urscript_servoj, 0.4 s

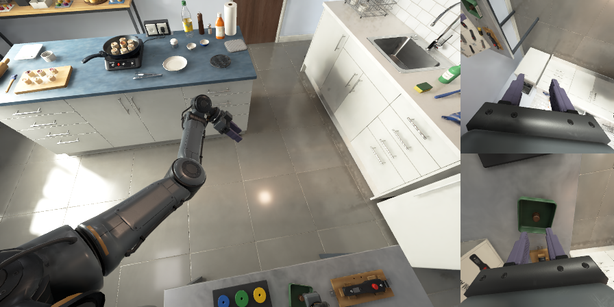R joints -35 -5 6 111 18 -68 26, 226 -313 118, 10 -12 -99, 78 63 0, 36. L joints 54 -8 70 46 -53 -104 -40, 649 225 355, 15 -74 -66, 83 45 -32, 52. Torso joints 746. Base. Camera 218 32 1012, 44 24 -87, 48 -88 0
servoj([-0.6055, -0.0880, 0.1028, 1.9319, 0.3224, -1.1899, 0.4529]) # right
rq_move(158) # right
servoj([0.9393, -0.1346, 1.2228, 0.8096, -0.9195, -1.8158, -0.6929]) # left
rq_move(114) # left
set_torso([0.746])
set_base([0.000, 0.000, 0.0000])

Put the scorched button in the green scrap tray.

servoj([-0.6292, -0.0539, 0.0685, 2.0101, 0.3702, -1.2534, 0.4493]) # right
servoj([0.9393, -0.1351, 1.2231, 0.8109, -0.9200, -1.8162, -0.6926]) # left
set_base([0.000, 0.000, -0.0002])
